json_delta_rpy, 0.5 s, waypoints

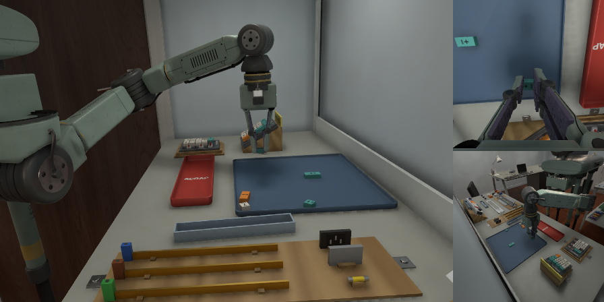R 687 178 72, 1 0 -100, -99 17 -1, 15. Base. Camera 561 -579 288, 5 96 -29, 100 -7 -6

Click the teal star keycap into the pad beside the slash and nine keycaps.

{"arm": {"position": {"x": -95.3, "y": 145.0, "z": -2.4}, "rotation": {"roll": -0.3, "pitch": 0.5, "yaw": 4.3}, "grip": 0.00}, "base": {"forward": 0.1, "left": 0.1, "turn_left": 0.0}}
